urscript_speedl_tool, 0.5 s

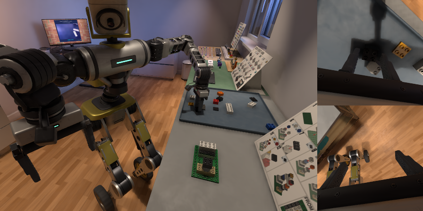R -210 295 251, 0 100 0, -70 0 -71, 110. L 238 488 804, 0 100 0, -10 0 100, 48. Base. Camera 520, 0 51 86, 100 -1 0

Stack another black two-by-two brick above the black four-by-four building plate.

speedl(in_tool([0.000, 0.000, 0.000, 0.00, 0.00, 0.00]), a=5) # right
rq_move(0) # right
speedl(in_tool([0.000, -0.001, 0.011, 0.00, 0.00, 0.00]), a=5) # left
rq_move(210) # left
set_base([0.000, 0.000, 0.000])
